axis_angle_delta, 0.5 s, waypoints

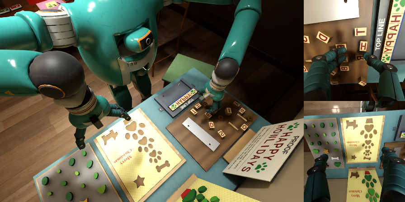R 373 -289 264, 0 0 -100, 0 100 0, 126, tips 0 -75 146, 12 74 147, -12 74 147. L 467 136 68, 0 -1 -100, -100 10 0, 40, tips 0 29 146, 12 -28 147, -12 -28 146. Base. Camera 587 -270 664, -43 32 -85, 63 78 -3

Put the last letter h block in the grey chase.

right position: -0.1 0.0 0.1; rotation: 0.46 -0.88 -0.07 0.1
left position: -0.8 -0.4 0.4; rotation: 0.10 -0.96 -0.28 0.1; gripper: 4.1; thumb: 0.0 0.0 0.0; index: 0.0 0.0 0.0; middle: 0.0 -0.1 0.1
